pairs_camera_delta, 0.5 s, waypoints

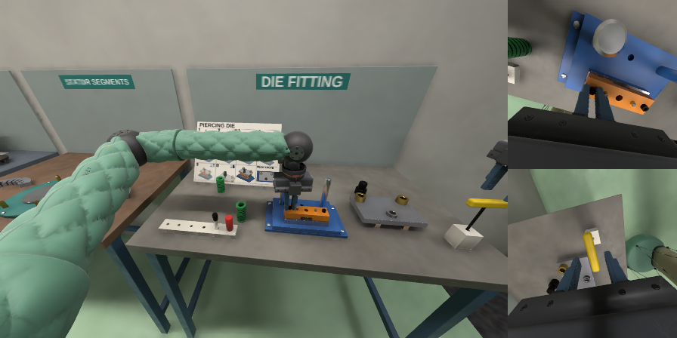R 638 58 439, 0 87 49, -11 48 -87, 44. L 119 123 564, 2 87 49, 100 -3 1, 12. Base. Camera 469, -1 -87 -49

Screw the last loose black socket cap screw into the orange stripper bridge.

R: position x=+0 y=+0 z=+0 | L: position x=+0 y=+0 z=+1 rotation rx=+1.5 ry=+56.2 rz=+31.9 grip=-12 | base forward=+0 left=+0 turn_left=+0.0
